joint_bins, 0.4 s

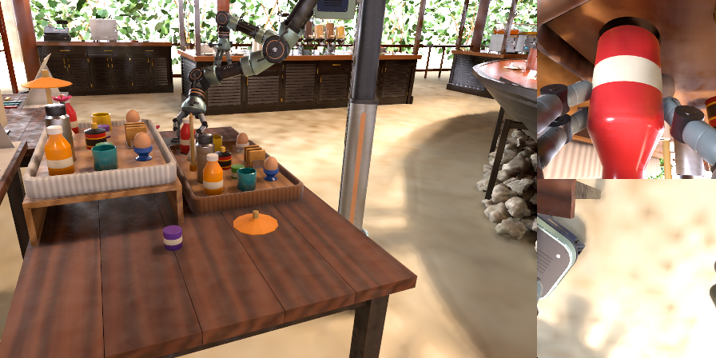R joints 29 1 82 0 -110 46, 565 -247 1026, 2 -1 -100, 69 -73 2, 126, tips 0 -75 145, 12 74 147, -12 74 147. L joints 25 1 47 -41 -76 11, 533 405 864, 1 66 -75, -100 0 -1, 48, tips 0 33 146, 12 -32 146, -12 -32 146. Torso joints 890. Base. Camera 45 1763 1259, 13 -92 -37, -99 -15 3

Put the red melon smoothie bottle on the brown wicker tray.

128 128 128 128 128 128 255 128 128 128 128 128 128 128 128 128 131 128 120 126 130 129 68 128 128 128 128 128 128 128 128 128 128 128 128 128
